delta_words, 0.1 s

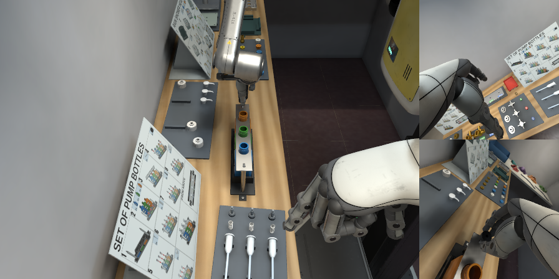R 87 749 957, 0 100 1, 10 -1 99, 18, tips 16 33 134, 26 69 135, 7 67 135, -11 46 60. L 145 372 225, 0 100 0, 100 0 -4, 74, tips 9 10 133, 16 -112 134, 6 -47 80, -11 -44 72. Base. Camera 1760, -3 70 71, 100 4 0

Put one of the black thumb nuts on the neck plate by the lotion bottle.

R close 15t499510497i499494499m500497499r500500500 L right 0 tipaway 0 close 1t500500500i500500501m500500500r500500500 B500500500
